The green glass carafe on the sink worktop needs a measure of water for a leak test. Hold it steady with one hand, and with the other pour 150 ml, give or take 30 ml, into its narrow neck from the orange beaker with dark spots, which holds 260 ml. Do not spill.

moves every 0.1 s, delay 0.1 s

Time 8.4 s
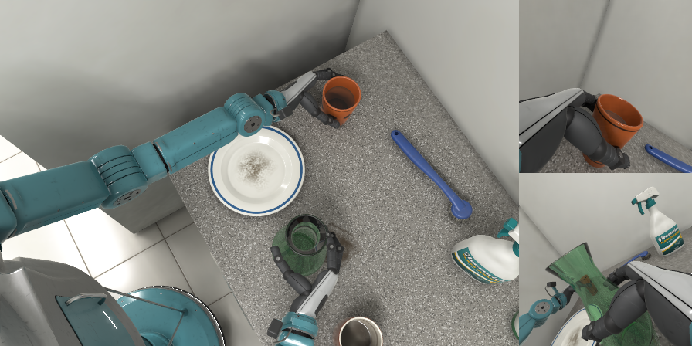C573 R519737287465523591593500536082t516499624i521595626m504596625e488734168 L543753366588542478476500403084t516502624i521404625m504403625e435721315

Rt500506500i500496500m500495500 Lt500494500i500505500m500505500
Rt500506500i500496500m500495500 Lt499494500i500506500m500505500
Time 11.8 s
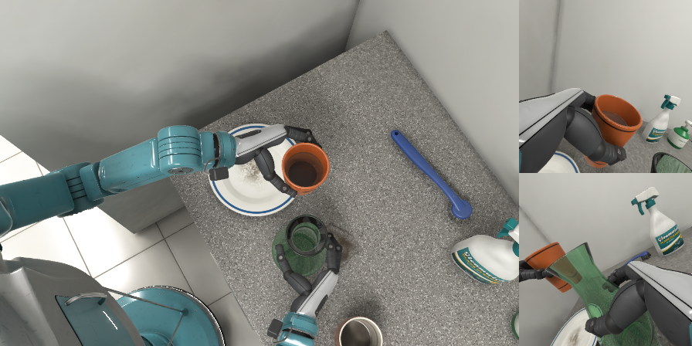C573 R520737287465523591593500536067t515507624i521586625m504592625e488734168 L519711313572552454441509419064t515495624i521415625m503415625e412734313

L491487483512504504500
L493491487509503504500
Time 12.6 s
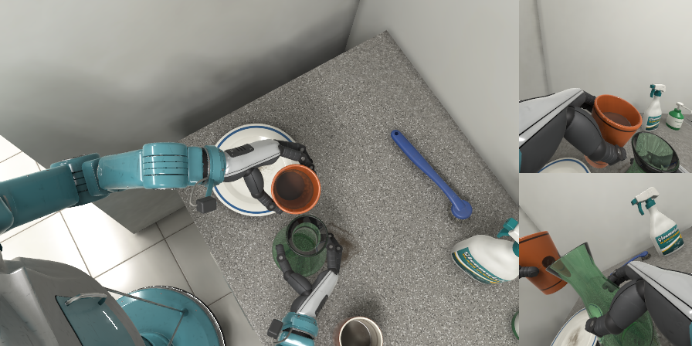C573 R520737287465523591593500536067t515507624i521586625m504592625e488734167 L515706306564566460435519426064t516495624i520415625m503415625e416731317

L504494495511499508500
L504491492513499508500
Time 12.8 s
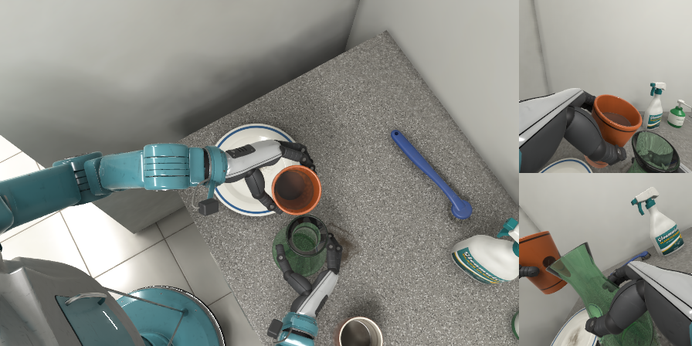C573 R520737287465523591593500536067t515507624i521586625m504592625e488734167 L515706305562570464435520427064t515495624i521415625m504415625e417730317

L503491490514499506500
L503490488516500505500
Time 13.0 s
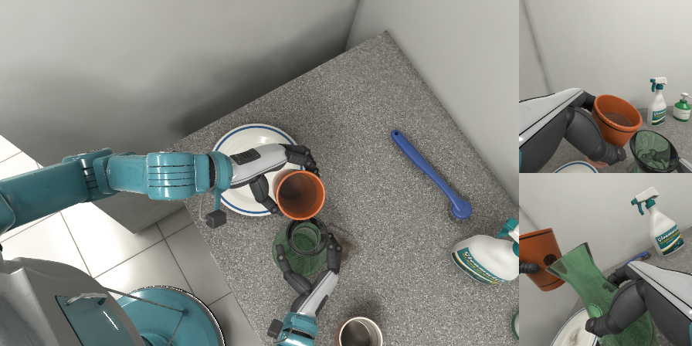C573 R520737287465523591593500536067t515507624i521586625m504592625e488734168 L516704303558577474434525429064t515495624i521415625m504415625e424726318

L504490487518500505500
L503492490519500505500e519483505
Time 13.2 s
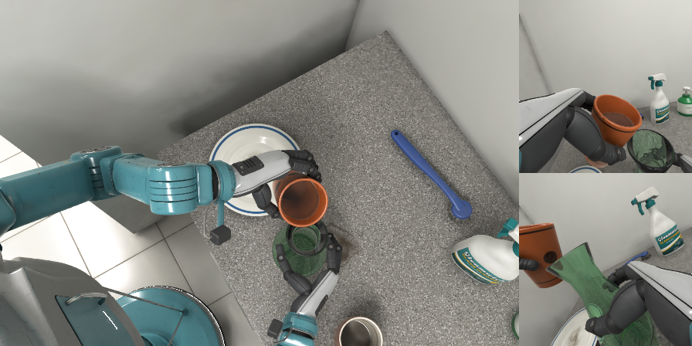C573 R520737287465523591593500536067t515507624i521586625m504592625e488734167 L516703302556581481433530432064t515495624i521415625m504415625e427725318

L502495493520501506500
L500499498519501506500
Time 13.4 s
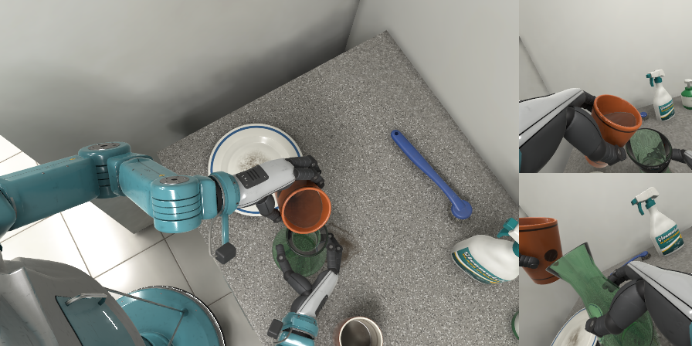C573 R520737287465523591593500536067t515507624i521586625m504592625e488734168 L517702300553585493432537437064t515495624i521415625m504415625e431722319

L499502500517500505500
L499502502514500504500
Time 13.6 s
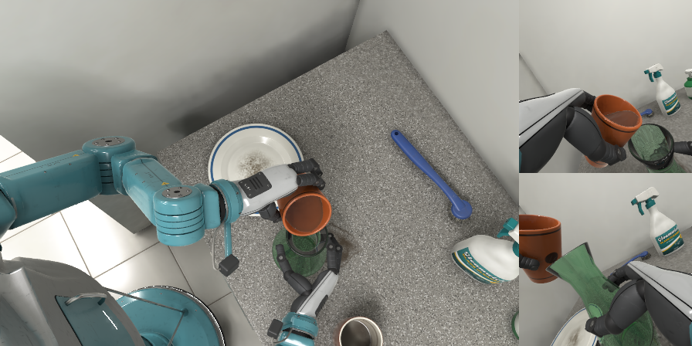C573 R520737287465523591593500536067t515507624i521586625m504592625e488734167 L517702300548587507430543444065t515495624i521415625m504415625e434718320

L499501502511500503500
L500500502508500503500
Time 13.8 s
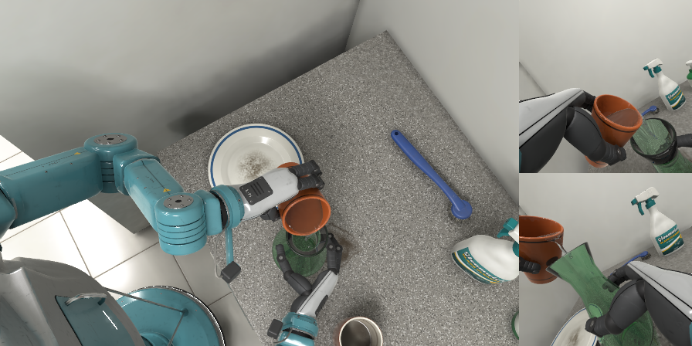C573 R520737287465523591593500536067t515507624i521586625m504592625e488734167 L516703301546588513429546447065t515495624i521415625m504415625e434717321

L500500501507500502500
L500499499506500502500
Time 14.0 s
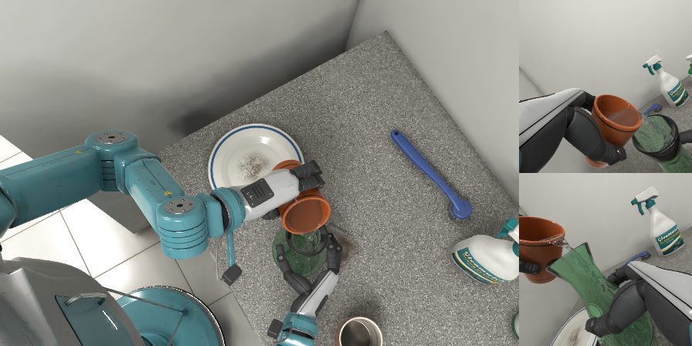C573 R520737287465523591593500536067t515507624i521586625m504592625e488734167 L517703301545587519428548450065t515495624i521415625m504415625e435716321

L500498499506500502500
L500498499506500502500
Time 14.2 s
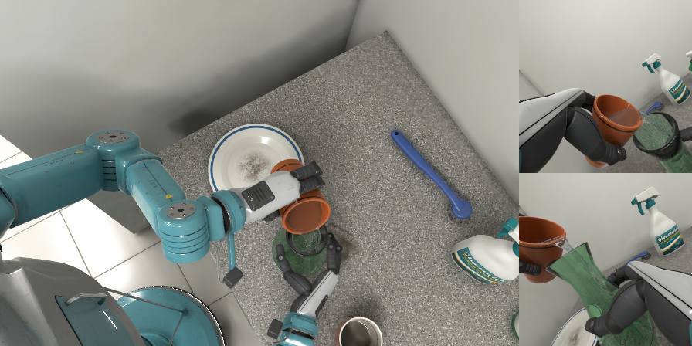C573 R520737287465523591593500536067t515507624i521586625m504592625e488734167 L516703301544587522428549451065t515495624i521415625m504415625e435716321

L500499499506500501500
L500499498505500501500
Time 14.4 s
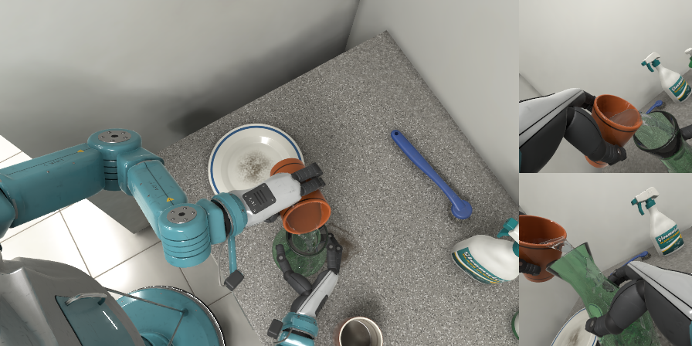C573 R520737287465523591593500536067t515507624i521586625m504592625e488734167 L516703301543587526427550453065t516495624i521415625m504415625e436715321

L500499498505500502500
L500498498505500502500
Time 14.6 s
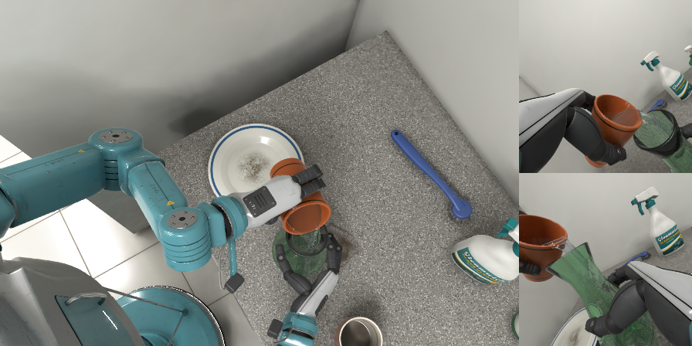C573 R520737287465523591593500536067t515507624i521586625m504592625e488734167 L516703301542586529426551455065t516495624i521415625m504415625e437714321

L500498499505500502500
L500499499505500502500
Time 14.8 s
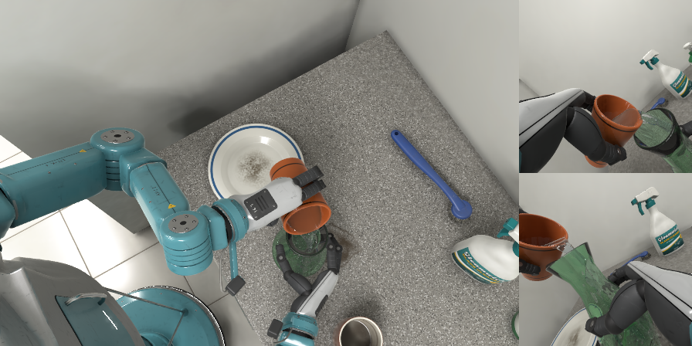C573 R520737287465523591593500536067t515507624i521586625m504592625e488734167 L516702301540585533426552458065t516495624i521415625m504415625e438713321

L500499498505500501500
L501498498505500501500
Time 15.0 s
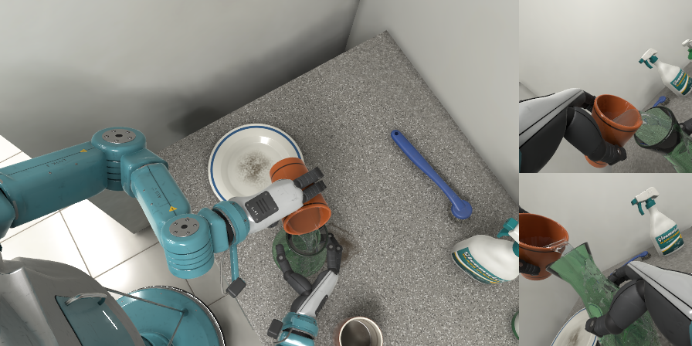C573 R520737287465523591593500536067t515507624i521586625m504592625e488734167 L516702301539585536425552459065t516495624i521415625m504415625e438713321

L501498498505501501500
L500499499504501501500
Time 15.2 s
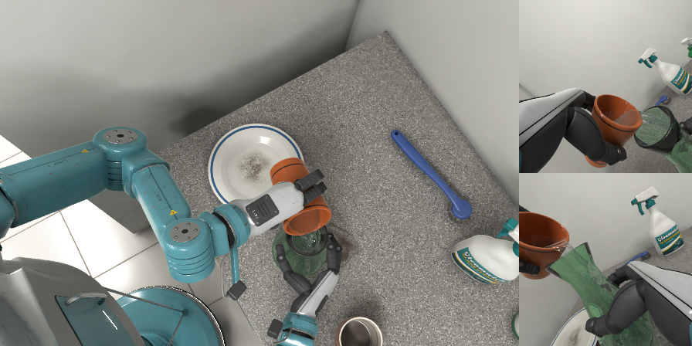C573 R520737287465523591593500536067t515507624i521586625m504592625e488734167 L517702301539583539425553462065t516495624i521415625m504415625e439712321

L500499499502500501500
L500499498497500500500
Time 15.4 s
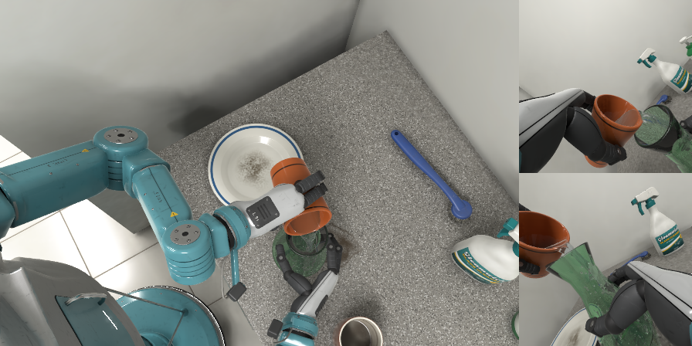C573 R520737287465523591593500536067t515507624i521586625m504592625e488734167 L517702301539583540424554463065t516495624i521415625m504415625e439712321

L501499497491500497500t500476498e499503499
L501498496484500495500
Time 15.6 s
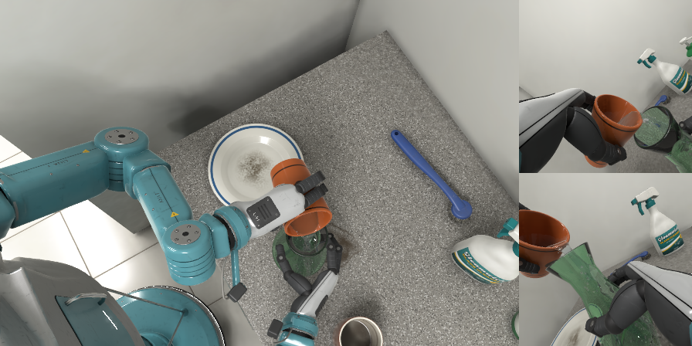C573 R520737287465523591593500536067t515507624i521586625m504592625e488734167 L517702300539584538424553461065t516495624i521415625m504415625e440712321

L501496497482500495500
L500497497485500496500
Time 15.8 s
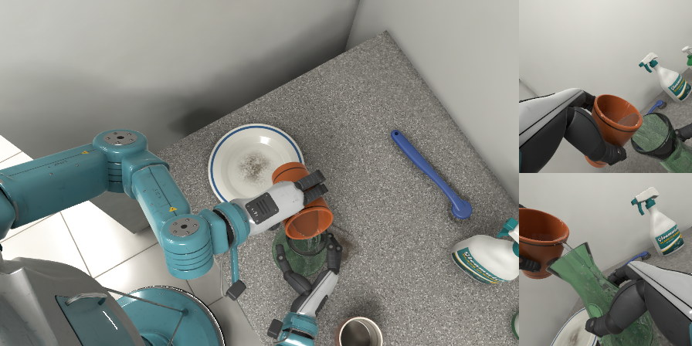C573 R520737287465523591593500536067t515507624i521586625m504592625e488734167 L517701299542586527427550454065t515495624i521415625m504415625e439713320

L500498499490500497500
hold
